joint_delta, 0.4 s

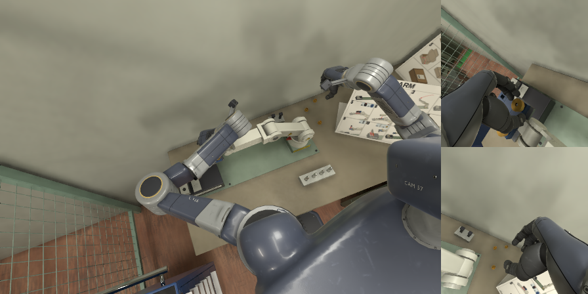R joints 48 51 -59 118 28 -105 42, 474 -216 364, 1 0 -100, 99 -17 1, 19, tips 14 23 124, 15 71 126, 7 43 74, -9 40 66, -22 39 59. L joints 44 80 -99 104 47 -104 122, 474 249 281, 0 0 -100, -47 -88 0, 33, tips 15 -23 124, 23 -71 126, 6 -71 125, -10 -40 66, -22 -39 59. Torso joints 707. Base. Camera 98 245 1065, 41 -3 -91, -34 -93 -13

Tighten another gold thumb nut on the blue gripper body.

R500500500500500500500499t500500500i500500500m499500500r500500500l500500499 L501501501499500501497487t500495500i500509500m500509500r500500500l500500500 B500500500
